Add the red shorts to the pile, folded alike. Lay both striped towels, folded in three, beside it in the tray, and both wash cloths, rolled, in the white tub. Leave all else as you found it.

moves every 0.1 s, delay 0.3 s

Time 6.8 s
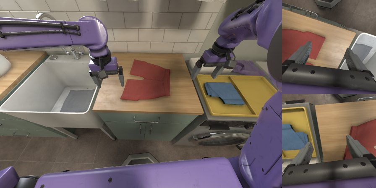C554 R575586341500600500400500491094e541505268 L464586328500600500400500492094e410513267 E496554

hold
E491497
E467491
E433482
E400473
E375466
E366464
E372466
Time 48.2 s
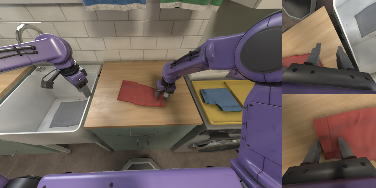C552 R530628344490600501401490507051e550515285 L432593327500600500420500560045e383529259 E498552

R497502500500500502490
R496502500500500503500
R496502500500500503493
R495502500
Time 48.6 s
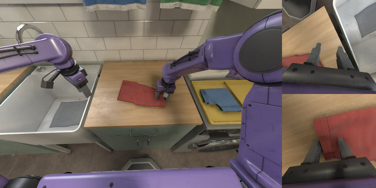C552 R530628344490600501401490507041e551515285 L432593327500600500420500560045e383529259 E498552

R495502500500500503495
R494502500
R495502501500500504495
R494502501500500504500
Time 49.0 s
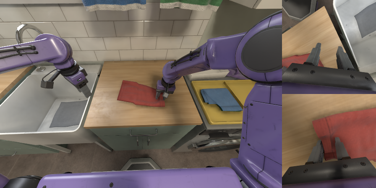C552 R529628344488599501401487507030e552515286 L432593327500600500420500560045e383529259 E498552

R495502501501500504500
R495502501501500503500 L500500501
hold
R496502501500500502500
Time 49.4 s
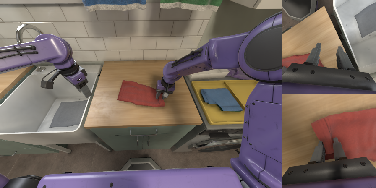C552 R528628344484599501402484507026e553516286 L431593327500600500420500560045e382529259 E498552

hold
hold
hold
hold
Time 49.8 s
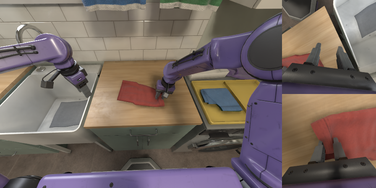C552 R527628344483599501402483507026e554515286 L432593327500600500420500560045e383529259 E498552

R496503501500500502494
R495502501500500504490
R495502501500500504500
R495501501501500504491
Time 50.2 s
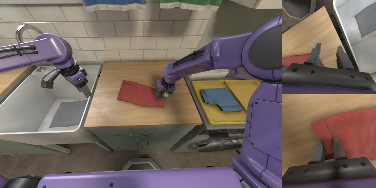C552 R527628344483598501402483507023e555516286 L432593327500600500420500560045e383529259 E498552

R495501501501500503491
R496500500500500502493
R497500500500500501493
R499501500500500500493
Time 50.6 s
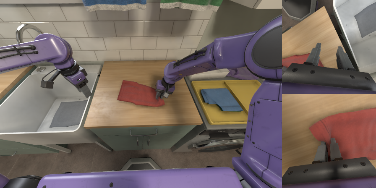C552 R526628345479598502403479507013e557516287 L432593327500600500420500560045e383529259 E498552

hold
R500501500
hold
hold
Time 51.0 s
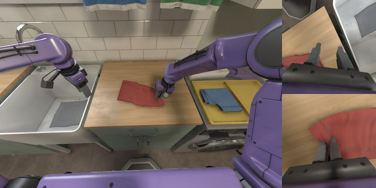C552 R525628345477597502403477506013e557516287 L432593327500600500420500560045e383529259 E498552

R500491500500500499500
R501480500500499498500
R503465499500497497500
R505455499500496495500
R508449498500495495500
R509448498500495494500
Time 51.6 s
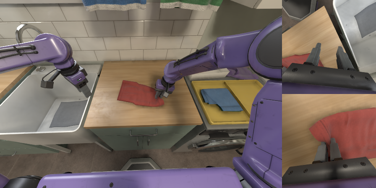C552 R525624344479598502402479506013e557513283 L432593327500600500420500560045e383529259 E498552

R512448498500492495500
R513448498501488495500
R517447496501485495494
R520447494501482495494
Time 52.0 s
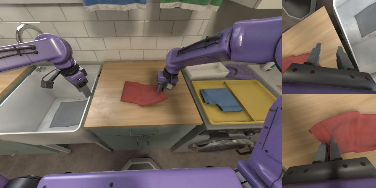C552 R528608344484599501401484500013e557507275 L432593327500600500420500560045e383529259 E498552

R525446493501481495500
R528447493500480495500
R532449493500480495500
R535453493501480495500
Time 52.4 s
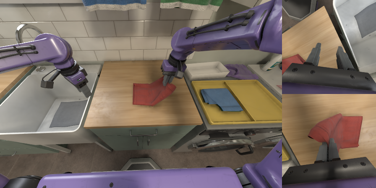C552 R533591343490599501402490483007e562504267 L432593327500600500420500560045e383529259 E498552

R537459492501480495500e526497484
R538465492501480495500e541503489
R539473492501480496500e553510495
R540479494501479497500e558516498
